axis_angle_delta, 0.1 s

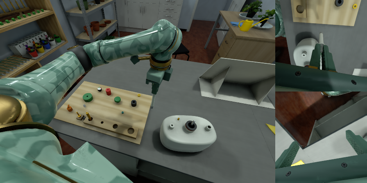R 305 -290 189, 0 0 -100, 0 100 0, 110. L 451 175 250, 0 1 -100, 99 16 0, 6. Base. Head 35 47. Camera 141 45 597, 56 39 -74, 57 -82 0

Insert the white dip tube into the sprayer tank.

right position: 0.0 0.0 0.0; rotation: 0.98 -0.17 -0.07 0.1
left position: 2.0 -5.1 1.2; rotation: -0.62 -0.78 0.10 0.5; gripper: 0.0
base: 0.0 0.0 0.0
